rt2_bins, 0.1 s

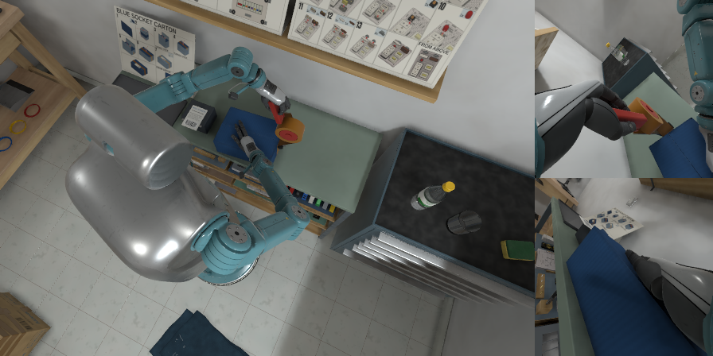R 389 107 897, 18 40 -90, 38 81 44, 30, tips 56 104 74, 27 144 97, 4 154 102. L 475 12 1188, 8 -1 -100, -40 91 -5, 17, tips 15 -32 124, 20 -64 126, 3 -63 125. Base. Camera 45 -369 2072, 24 24 -94, 69 -73 -1

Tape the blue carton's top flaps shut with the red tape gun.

0 128 128 128 128 128 128 215 128 128 128 128 129 127 128 128 128 122 140 128 118 124 128 251 128 128 128 128 128 128 128 128 128 128 128 128
